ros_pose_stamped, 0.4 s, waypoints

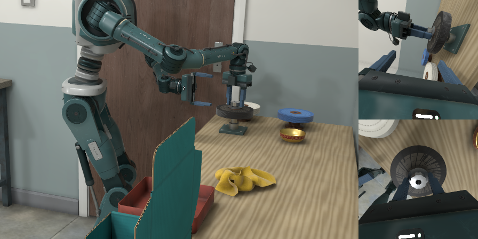R 575 -160 118, 0 0 -100, 78 -63 0, 49. L 477 -50 142, 89 -45 1, 1 0 -100, 110. Base. Camera 298 -2079 559, 3 96 -26, 100 -2 4
right_pose: {position: {x: 0.5750, y: -0.1604, z: 0.1179}, orientation: {x: 0.901, y: 0.433, z: 0.001, w: 0.002}}
right_gripper: {position: 0.0493}
left_pose: {position: {x: 0.4769, y: -0.0496, z: 0.1421}, orientation: {x: -0.369, y: 0.600, z: -0.605, w: 0.372}}
left_gripper: {position: 0.1100}
base: {forward: 0.0000, left: 0.0000, turn_left: 0.000}

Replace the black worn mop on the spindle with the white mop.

right_pose: {position: {x: 0.5752, y: -0.1607, z: 0.1180}, orientation: {x: 0.760, y: 0.650, z: 0.001, w: 0.002}}
right_gripper: {position: 0.0004}
left_pose: {position: {x: 0.4769, y: -0.0496, z: 0.1420}, orientation: {x: -0.369, y: 0.600, z: -0.605, w: 0.372}}
